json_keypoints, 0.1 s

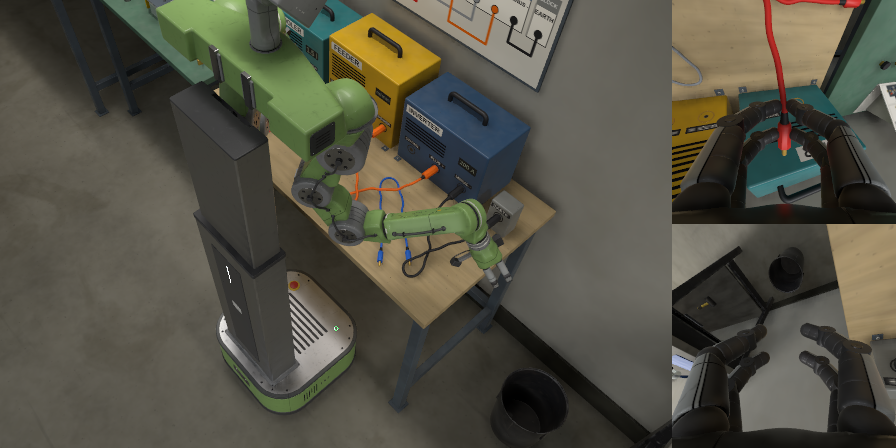R 333 -549 970, 29 -40 -87, 47 85 -23, 36, tips 18 -26 147, 18 26 146, -18 26 146, -18 -26 146. L 433 477 1037, 39 32 -86, -7 95 31, 3, tips 19 9 148, 18 -10 147, -18 -12 146, -18 14 146. Base. Camera -563 -865 2337, 40 43 -81, 74 -67 1
{"right": {"points": [298.3, -501.7, 1074.1, 319.8, -573.5, 976.3, 346.5, -525.5, 963.1], "thumb": [18.2, -26.1, 146.7], "index": [18.4, 26.3, 146.5], "middle": [-18.4, 26.2, 146.2], "ring": [-18.4, -26.0, 146.4]}, "left": {"points": [385.7, 439.4, 1140.4, 431.9, 488.0, 1040.2, 433.4, 466.5, 1033.1], "thumb": [19.2, 8.8, 147.8], "index": [18.4, -9.9, 147.1], "middle": [-18.4, -11.9, 145.6], "ring": [-18.4, 13.8, 145.7]}, "base": [0.0, 0.0, 0.000]}

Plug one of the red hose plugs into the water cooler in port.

{"right": {"points": [298.4, -499.7, 1075.0, 319.9, -571.8, 977.3, 346.5, -523.8, 964.1], "thumb": [18.2, -26.7, 146.2], "index": [18.4, 26.6, 146.1], "middle": [-18.4, 26.4, 146.1], "ring": [-18.4, -26.4, 146.1]}, "left": {"points": [387.0, 442.8, 1137.0, 431.4, 488.2, 1034.7, 432.6, 469.1, 1028.7], "thumb": [18.6, -26.4, 124.2], "index": [18.4, 35.2, 113.3], "middle": [-18.4, 29.7, 116.7], "ring": [-18.4, -28.0, 117.8]}}
